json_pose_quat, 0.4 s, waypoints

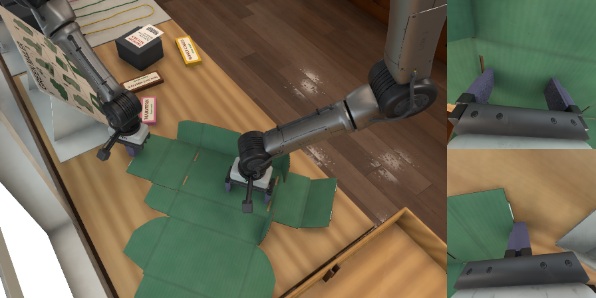R 178 -241 12, 0 -1 -100, 28 -96 1, 0. L 101 100 15, 0 0 -100, 28 -96 0, 93. Base. Camera 551 313 858, -50 -33 -80, -57 82 2
{"right": {"position": [0.178, -0.241, 0.012], "rotation": [0.003, 0.990, 0.142, 0.001], "gripper": 0.000}, "left": {"position": [0.101, 0.100, 0.015], "rotation": [0.000, -0.990, -0.142, 0.000], "gripper": 0.093}, "base": [0.000, 0.000, 0.000]}

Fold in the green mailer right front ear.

{"right": {"position": [0.177, -0.233, 0.032], "rotation": [-0.002, 0.990, 0.142, 0.001]}, "left": {"position": [0.100, 0.101, 0.006], "rotation": [0.000, -0.990, -0.142, -0.001], "gripper": 0.094}}
